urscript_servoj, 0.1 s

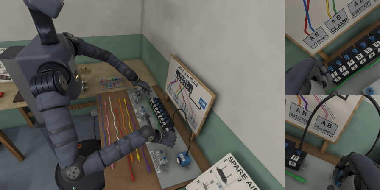R joints 11 44 -13 101 39 -53 25, 566 -320 122, 15 21 -97, 99 -5 14, 10, tips 18 29 106, 17 65 108, 7 44 74, -10 40 66, -22 40 59. L joints 50 34 -73 108 21 -77 74, 534 89 123, 3 -7 -100, -100 -3 -3, 10, tips 18 -29 106, 17 -65 108, 6 -43 74, -10 -40 66, -21 -39 60. Torso joints 787. Base. Camera 304 -762 843, 19 75 -63, 98 -21 4
servoj([0.1938, 0.7651, -0.2356, 1.7668, 0.6878, -0.9293, 0.4411]) # right
rq_move(227) # right
set_thumb([0.018, 0.029, 0.106]) # right
set_index([0.017, 0.065, 0.108]) # right
set_middle([0.007, 0.044, 0.074]) # right
set_ring([-0.010, 0.040, 0.066]) # right
set_little([-0.022, 0.040, 0.059]) # right
servoj([0.8727, 0.5981, -1.2768, 1.8862, 0.3710, -1.3382, 1.2992]) # left
rq_move(229) # left
set_thumb([0.018, -0.029, 0.106]) # left
set_index([0.017, -0.065, 0.108]) # left
set_middle([0.006, -0.043, 0.074]) # left
set_ring([-0.010, -0.040, 0.066]) # left
set_little([-0.021, -0.039, 0.060]) # left
set_torso([0.787])
set_base([0.000, 0.000, 0.0000])

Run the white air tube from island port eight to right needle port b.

servoj([0.2705, 0.7069, -0.3416, 1.8028, 0.4984, -1.0566, 0.4702]) # right
rq_move(228) # right
set_thumb([0.017, 0.028, 0.107]) # right
set_middle([0.007, 0.044, 0.073]) # right
set_little([-0.021, 0.040, 0.059]) # right
servoj([0.9019, 0.6630, -1.3242, 1.9049, 0.3419, -1.4182, 1.2564]) # left
set_base([0.000, 0.000, -0.0003])
